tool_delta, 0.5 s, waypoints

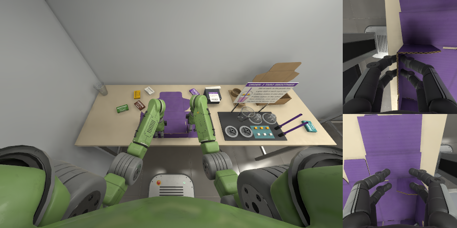R 143 726 368, 0 100 -5, -1 -5 -100, 40, tips 19 -28 147, 18 28 147, -18 30 147, -18 -28 146. L -76 725 302, 0 98 -21, 1 21 98, 0, tips 18 6 145, 18 -6 146, -18 -5 146, -18 7 146. Base. Head 0 57. Camera 784, 0 84 54, 100 0 0

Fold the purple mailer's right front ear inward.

R455508496495500500502t500497500i500503500m500500500r500497500 L500498505501500500500t500475484i500538470m500539470r500462473 B500500500
